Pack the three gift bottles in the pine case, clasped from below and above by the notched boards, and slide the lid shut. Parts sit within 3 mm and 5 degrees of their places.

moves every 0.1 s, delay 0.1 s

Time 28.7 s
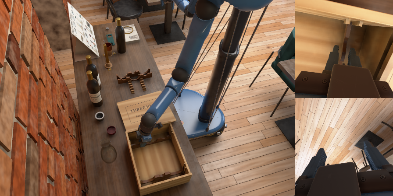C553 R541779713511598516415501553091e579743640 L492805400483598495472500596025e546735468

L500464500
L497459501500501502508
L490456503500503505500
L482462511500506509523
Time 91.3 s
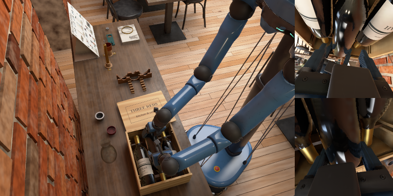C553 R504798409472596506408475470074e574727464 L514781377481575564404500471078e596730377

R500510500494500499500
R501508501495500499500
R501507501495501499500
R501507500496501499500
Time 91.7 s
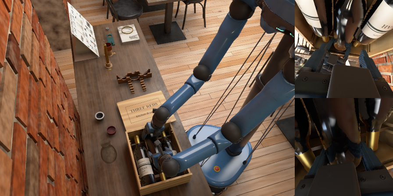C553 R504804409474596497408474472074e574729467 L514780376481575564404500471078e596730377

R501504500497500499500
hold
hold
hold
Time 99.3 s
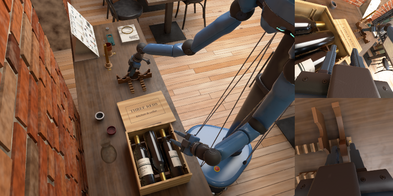C553 R467807539461591488472501596029e564731523 L534764390435539565540444573036e637748398

hold
hold
hold
hold
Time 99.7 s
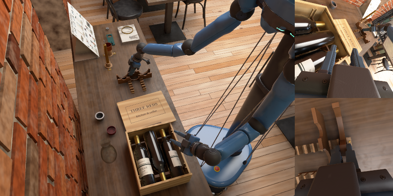C553 R467807539461591488472501596014e563731523 L534764390435539565540444573036e637748398

R501496500
R501486500
R500478500
R500476500
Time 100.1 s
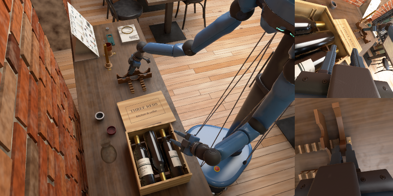C553 R467803539461591488472500596013e564732523 L534764391435539565540444573036e637748398

R500481499
R500491499
R500498500
hold
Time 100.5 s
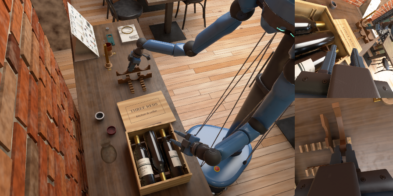C553 R467797539461591488472500596013e566733522 L534764390435539565540444573036e637748398

hold
R502489495498501500500 L502499503502500498500
R505478489495501499500 L503499506504499496500
R508476479490500497500 L504499509506497495500
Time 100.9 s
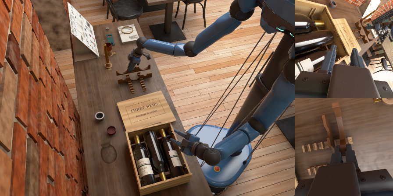C553 R468794538461591486473503596013e567734522 L534763391436539566539442572036e637748398

R511480470485499496500 L504498511508497494500
R514485465482499496500 L504498512509497492500
R515489462481499496500 L505498513510496491500
R515493460481499496500 L505498514510495491500
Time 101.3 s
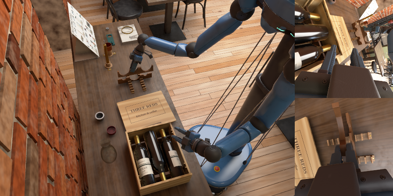C553 R473786525466588466473525593013e569735521 L536763396436537567528430565036e639749400

R516495459482499495500 L505498514510496491500
R518496459482499495500 L506498513511496491500
R518497459481499496500 L506498513511496491500
R517497459481500496500 L505498514510496492500
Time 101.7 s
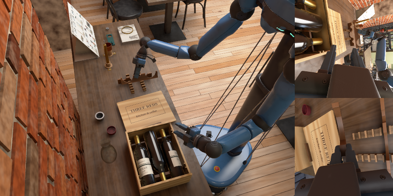C553 R481784507473578443475551582013e573738519 L538762402437535569513417554036e643749402

R517495459482500495500 L505498514510496492500
R518495460482499495500 L504498514510496491500
R518495460482499496500 L504498515509497491500
R518494460482500496500 L502499515508497493500
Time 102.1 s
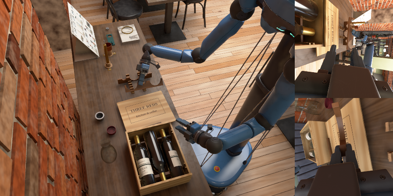C553 R488782489478561424479573565013e578741516 L540761409437533570499409541036e647749404

R519494460482499495500 L499501514507497494500
R519493461481499495500 L496502513505498496500
R518493462481500496500 L494503511
R518493462482500495500 L495502506
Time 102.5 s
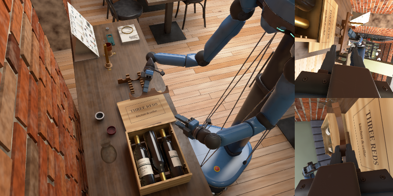C553 R497780471483540410485589542013e584743512 L539762415437531571490406533036e649749405

R519492462482499495500
R520491462482499495500 L500500500500500500500
R520491463482500495500
R520490464483500495500
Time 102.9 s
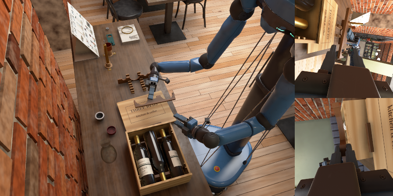C553 R505776454486515402493598516013e590745508 L538763416437531571490406533036e649749405

R520490464483500495500
R520489464482500495500
R520489465482500494500
R519489467484500495500
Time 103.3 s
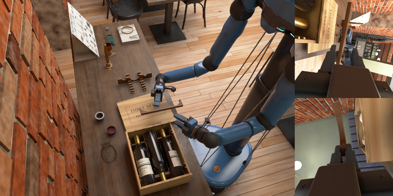C553 R514772438486490402501599490013e596747505 L538763416437531571490406533036e649749405

R518490470485499495500
R514491477488499496500
R510493484491500497500
R505496492
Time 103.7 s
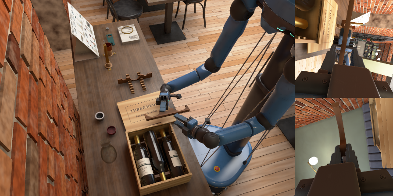C553 R521767427485472405508595470013e598747502 L538763416437531571490406533036e649749405

hold
R500499500
hold
L500500501
L496501506
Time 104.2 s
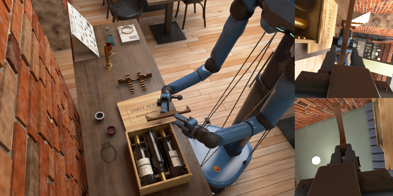C553 R522767425484470406509594468013e599747502 L538763416437531571490406533036e649749405

L492503512501501500500
L489505516
L488506516
L489506513
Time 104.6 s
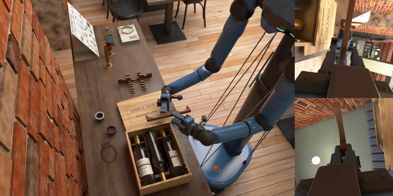C553 R522767425484470406509594468013e598747502 L534764421438531572491406532036e647749404

L492504510
L496502506
hold
hold
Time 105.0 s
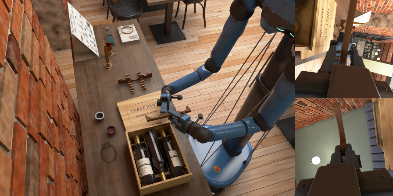C553 R522767425484470406509594468013e598747502 L531766425438531572491406532036e645749403

L500499500500500500464
hold
hold
hold
hold
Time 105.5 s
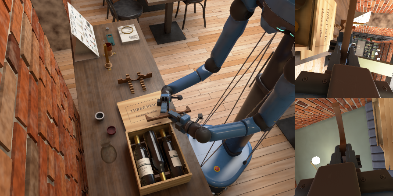C553 R522767425484470406509594468013e598747502 L531766425438531572491406532014e645749403

hold
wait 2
R500500500499500500518
hold
R500500500500500500500
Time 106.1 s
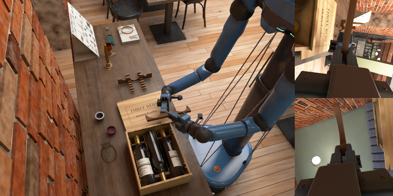C553 R522767425484469406509594467013e598747502 L531766425438531572491406533013e645749403

hold
hold
hold
R502501506 L504498496
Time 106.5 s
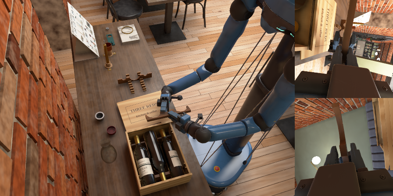C553 R522767425484469406509594468031e598747502 L531766425438531572491406532013e645749403

R503504516 L510495489
R501509527503500501500 L512494479497500499500
R497513535507500503500 L510496471492500498500
R491515537511500504500 L505500467487500497500
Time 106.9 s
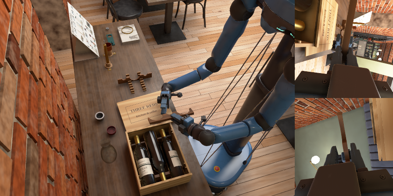C553 R522770434485472405508595471031e600747503 L535764418438534571490407535013e646749404

R485515533515500505500 L498503467484500496500
R481513529517500505500 L493505468483500496500
R480512528518500505500 L492505469483500496500
R480511528518500505500 L492504469483500496500
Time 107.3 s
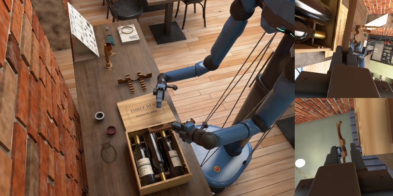C553 R515776448486493401500600493031e597747506 L534766404440553561485419556013e642749402

R481509528517500506500 L493504470483499496500
R482509528517500506497 L493504470483499495500
R482509529518501505500 L493503470484500495500
R482508529518501505500 L492503470484500495500
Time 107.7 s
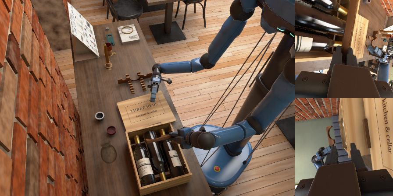C553 R507781461485518403492598519031e592746509 L531767390445570545479436574013e634748398

R482509529518500504500 L492503470483499496500
R481508529518500504500 L493502470483499496500
R482508529518500505500 L494502470483500495500
R482507529517500505500 L494501470483500495500
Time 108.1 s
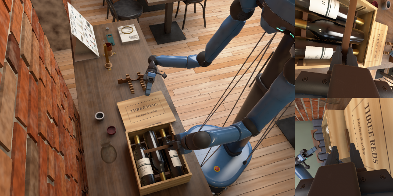C553 R498785474483542411485588545028e587744512 L528769377450583525475458588013e627747395

R482507530517501505500 L494502470484499495500
R482506530518501505500 L494502470484499495500
R482506531518500504500 L493502470483500495500
R482506531518500504500 L494506473485500496500
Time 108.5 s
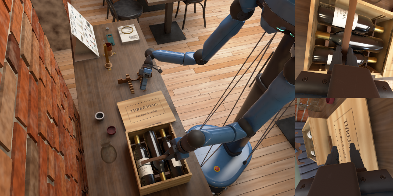C553 R490788487478562425479572566028e582742514 L525770364457590503472483595013e620745392

R483506531518501505500 L495513478488500497500
R483505531518501505500 L497517485492500498500
R483504531518500504500 L499517493496500499500
R483504532518500504500 L500513498
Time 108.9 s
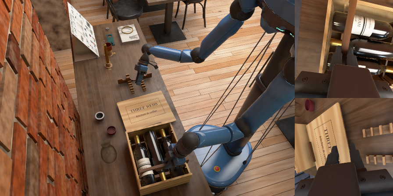C553 R482790501473578444475550583028e577740516 L523776355461592489472500596013e617744391

R484505532518500505500 L501506500
R484504532518500505500 L501501501
R484504532518501504500
R484505530517501504500
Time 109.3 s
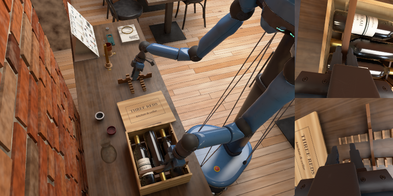C553 R475792515467588467472524593028e573738517 L523779355461592489472500596013e618744392

R486506528516500504500
R489510523513500503500
R492514515508500502500
R496513507504500502500
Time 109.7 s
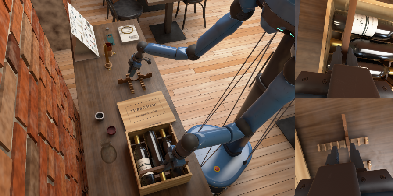C553 R469796526462591486471503596028e569736517 L523779355461592489472500596013e618744392

R499506503502501501500
hold
hold
hold
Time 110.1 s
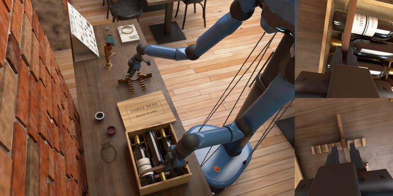C553 R468799528461591488472500596028e569736517 L523779355461592489472500596013e618744392

L500506499500499501500
L499511499
L498509499
L497504499
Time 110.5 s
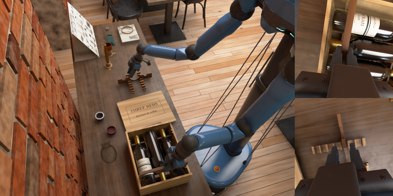C553 R468799528461591488472500596028e569736517 L523782355461591489471500596013e618744392

L498502499
R500500500 L499504500
L499507500
L500510500
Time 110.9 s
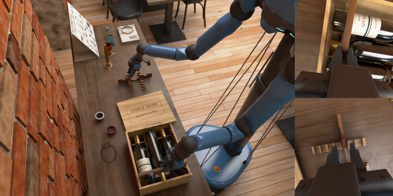C553 R468799527461591488472500596028e569736517 L522784354461591489471500596013e618744392

L501515500
L501519500
L500519500
L500517500
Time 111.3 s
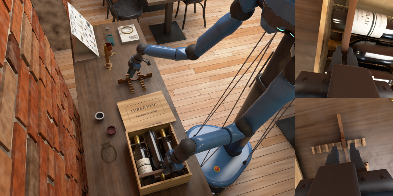C553 R468799528461591488472500596028e569736517 L522791354461591489471500596013e618744392

L501514500
L501510500
L500503500
L500500500
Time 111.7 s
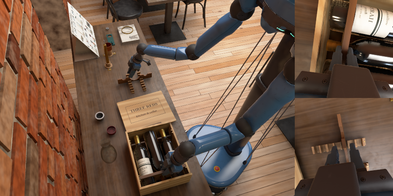C553 R468799528461591488472500596028e569736517 L522796354461591489472500596013e619744392

hold
hold
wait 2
L501500500500500500517
hold
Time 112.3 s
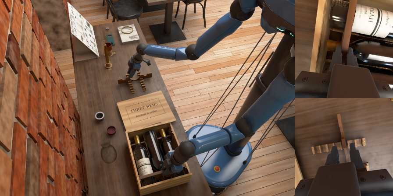C553 R468799528461591488472500596028e569736517 L522796355461591488472500596013e619744392

L500500500
hold
hold
hold
R499503500 L500494500
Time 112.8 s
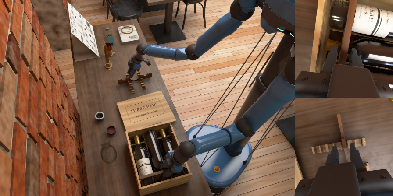C553 R468799527461591488472500596028e569736517 L522796355461591489472500596030e619744392

R498510499 L500485500
R496514498 L500479500
R495514498 L499479500
R495512499 L499485499
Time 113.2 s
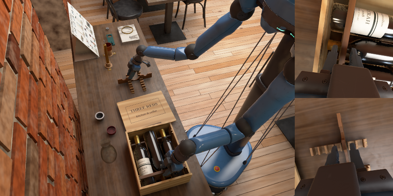C553 R467803527461591488472500596028e567735517 L522790355461591488472500596030e619744392

R496510499 L500493499
R497505500
R499502500 L500500500
hold
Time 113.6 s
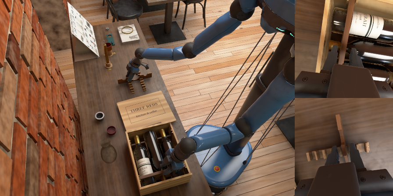C553 R465807527461591488472500596028e564732518 L522786354461591489472500596030e618744392

hold
R501499500501500500472
hold
hold
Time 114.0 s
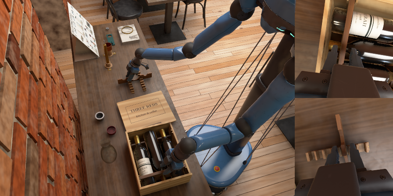C553 R465807527461591489472499596028e564732517 L522786354461591489471500596030e618744392

R500500500
hold
hold
R500494500
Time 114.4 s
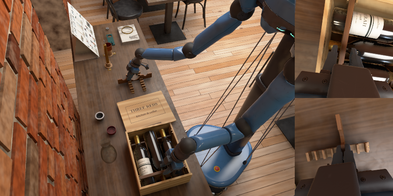C553 R465807527461591489472499596007e564733517 L522786354461591489471500596030e618744392

R500484500
R500478500
R500477500
R500483500
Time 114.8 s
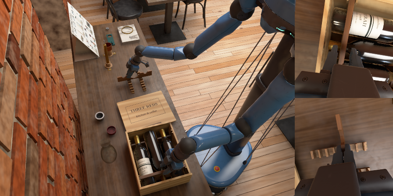C553 R465800527461591489472499596007e565734517 L522786354461591489471500596030e618744392

hold
R500499500
hold
hold
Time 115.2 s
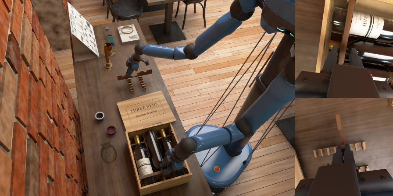C553 R465797526461591489472499596007e566734517 L522786354461591489471500596030e618744392

R502490495497500499500 L501495507503500501500
R503481489493500498500 L501491514506500502500
R504481481489500497500 L502488521509500503500
R506485475485500497500 L502487527511500504500
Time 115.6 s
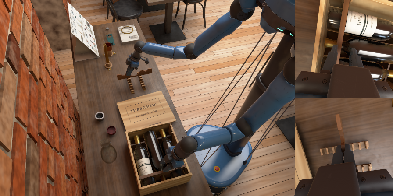C553 R466792523463591483472507596007e566734517 L522784358459591494471493596030e619744392

R507488472482500496500 L502486531512500504500
R507490471481500495500 L503486533513500504500
R507490470482499495500 L503486534514500504500
R507489470482499496500 L503486534514501504500
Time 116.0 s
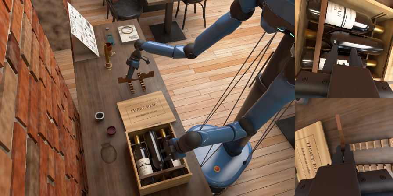C553 R469787511469586460474533591007e566734517 L523778372453588510472474592030e622745394

R507489470482500496500 L504486534514501505500
R508489470482500495500 L505485533514500505500
R509489470482500495500 L505484533515500504500
R508488471481500496500 L504484533515501504500
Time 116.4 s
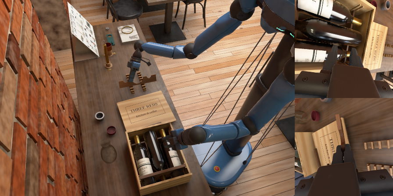C553 R472783497475574438477558578007e565734517 L525771387447580528475453585030e627747397

R508488472481500496500 L505485533514501504500
R508488472482500495500 L505484533514500504500
R508488472482499495500 L505483533514500504500
R509487472482499495500 L505482533514501504500
